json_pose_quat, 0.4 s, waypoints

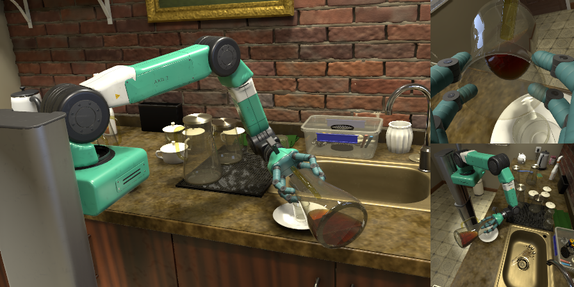R 357 -422 114, -69 -69 -20, -56 69 -46, 59, tips 19 -37 146, 18 38 147, -18 36 145, -18 -36 146. Camera -675 -690 608, 85 42 -33, 42 -91 -8
{"arm": {"position": [0.357, -0.422, 0.114], "rotation": [0.508, 0.114, -0.766, 0.377], "gripper": 0.059, "thumb": [0.019, -0.037, 0.146], "index": [0.018, 0.038, 0.147], "middle": [-0.018, 0.036, 0.145], "ring": [-0.018, -0.036, 0.146]}}

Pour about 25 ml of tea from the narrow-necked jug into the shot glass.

{"arm": {"position": [0.358, -0.422, 0.107], "rotation": [0.527, 0.115, -0.746, 0.392], "gripper": 0.044, "thumb": [0.018, -0.011, 0.139], "index": [0.021, -0.002, 0.132], "middle": [-0.015, -0.004, 0.133], "ring": [-0.016, 0.004, 0.131]}}
